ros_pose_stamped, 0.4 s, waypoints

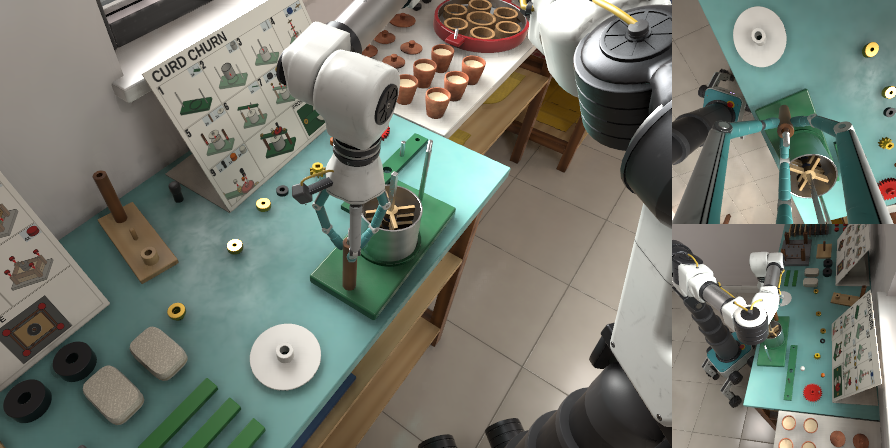R 273 -332 929, 1 -1 -100, -19 -98 1, 17, tips 0 -14 199, 14 9 199, -12 8 199. Base. Camera 401 134 1556, -14 -63 -76, -98 22 0
pose: {position: {x: 0.2730, y: -0.3323, z: 0.9288}, orientation: {x: 0.995, y: -0.096, z: 0.005, w: 0.006}}
gripper: {position: 0.0172}
thumb: {thumb_x: 0.0000, thumb_y: -0.0137, thumb_z: 0.1986}
index: {index_x: 0.0141, index_y: 0.0086, index_z: 0.1989}
middle: {middle_x: -0.0122, middle_y: 0.0082, middle_z: 0.1988}
base: {forward: 0.0000, left: 0.0000, turn_left: 0.000}

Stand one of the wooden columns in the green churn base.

pose: {position: {x: 0.2731, y: -0.3323, z: 0.9279}, orientation: {x: 0.995, y: -0.096, z: 0.004, w: 0.006}}
gripper: {position: 0.0220}
thumb: {thumb_x: 0.0000, thumb_y: -0.0167, thumb_z: 0.1989}
index: {index_x: 0.0164, index_y: 0.0100, index_z: 0.1993}
middle: {middle_x: -0.0143, middle_y: 0.0097, middle_z: 0.1991}
